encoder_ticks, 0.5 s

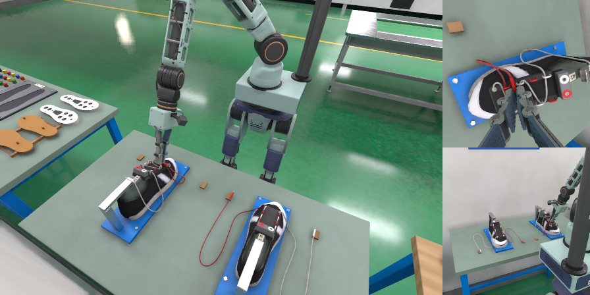R joints 56 38 31 120 -44 5 -80, 516 -209 122, 45 0 -89, 89 -2 45, 4. Torso joints 431. Base. Camera 892 206 698, -64 -30 -71, -44 90 2
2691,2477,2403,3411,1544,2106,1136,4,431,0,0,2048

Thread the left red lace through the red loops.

2673,2500,2385,3394,1539,2103,1138,19,431,0,0,2048
